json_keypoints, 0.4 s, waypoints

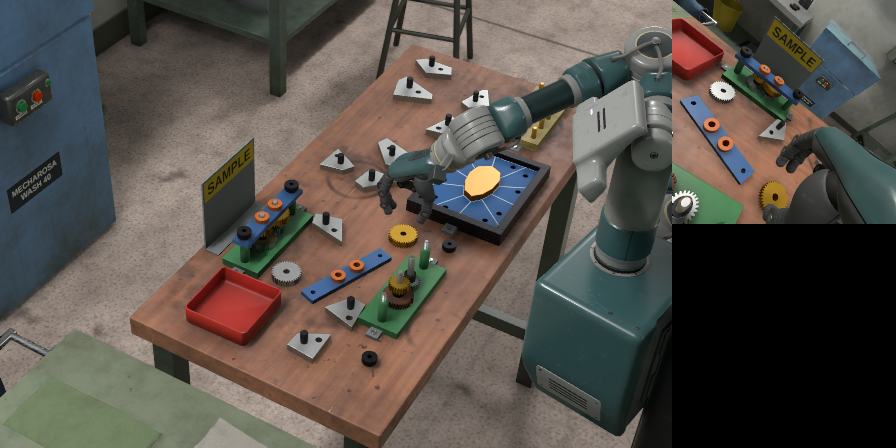R 492 -130 103, -1 1 -100, 98 19 -1, 44, tips 15 18 124, 24 77 126, 6 77 125, -10 40 66, -22 39 59. Base. Camera -361 1112 1347, 48 -59 -65, -76 -65 3
{"arm": {"points": [493.5, -131.4, 223.4, 460.7, -136.4, 103.8, 523.7, -124.5, 103.2], "thumb": [15.3, 17.9, 124.3], "index": [23.7, 76.6, 125.6], "middle": [6.3, 77.5, 125.1], "ring": [-9.9, 40.0, 65.8], "little": [-21.6, 38.9, 59.3]}, "base": [0.0, 0.0, 0.000]}

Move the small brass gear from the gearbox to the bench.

{"arm": {"points": [430.7, -38.2, 227.8, 398.7, -42.9, 108.2, 459.2, -31.5, 107.4], "thumb": [15.4, 18.7, 124.3], "index": [23.6, 75.3, 125.6], "middle": [6.3, 74.7, 125.1], "ring": [-9.9, 41.0, 66.0], "little": [-20.5, 38.9, 59.5]}}
